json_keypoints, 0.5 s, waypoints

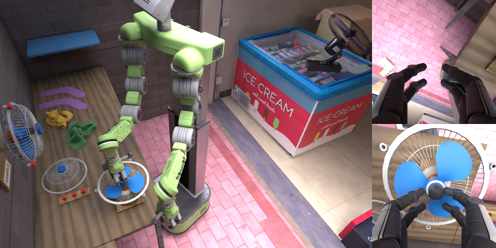R 464 117 182, 0 -1 -100, 15 99 -1, 36, tips 19 -26 147, 18 26 147, -18 26 146, -18 -26 146. L 410 424 125, 0 -1 -100, 13 -99 0, 30, tips 18 23 147, 18 -23 147, -18 -23 146, -18 23 147. Base. Camera 717 860 1196, -51 -53 -68, -72 69 0
{"right": {"points": [464.2, 117.7, 302.4, 459.4, 88.9, 182.7, 468.1, 144.4, 182.1], "thumb": [18.5, -25.7, 146.7], "index": [18.4, 26.4, 146.5], "middle": [-18.4, 25.6, 146.3], "ring": [-18.4, -25.7, 146.3]}, "left": {"points": [410.0, 424.4, 244.6, 413.0, 399.1, 124.7, 406.5, 448.5, 124.5], "thumb": [18.4, 23.0, 146.6], "index": [18.4, -22.9, 146.7], "middle": [-18.4, -22.7, 146.2], "ring": [-18.4, 22.9, 146.8]}, "base": [0.0, 0.0, 0.000]}

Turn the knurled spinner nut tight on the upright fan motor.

{"right": {"points": [459.0, 136.0, 302.3, 481.9, 119.3, 182.4, 436.5, 151.8, 182.2], "thumb": [18.4, -25.5, 146.2], "index": [18.4, 26.4, 146.4], "middle": [-18.4, 25.3, 146.3], "ring": [-18.4, -25.6, 146.4]}, "left": {"points": [409.9, 424.2, 244.7, 412.8, 398.7, 124.9, 406.3, 448.4, 124.6], "thumb": [18.4, 23.2, 147.0], "index": [18.4, -23.2, 146.8], "middle": [-18.4, -23.0, 146.7], "ring": [-18.4, 23.1, 147.1]}, "base": [-0.1, 0.0, 0.000]}
